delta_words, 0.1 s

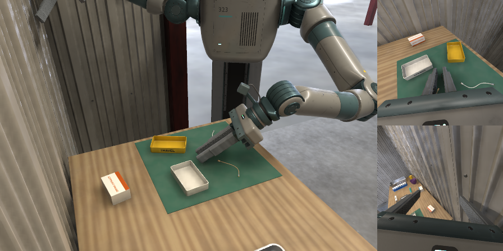R -319 123 773, -9 41 -91, -89 37 25, 128. L 26 486 642, -79 62 -4, -6 0 100, 18. Camera 505, -1 52 85, 100 2 0

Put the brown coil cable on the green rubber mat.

R right 0 tipaway 0 L right 8 up 27 near 1
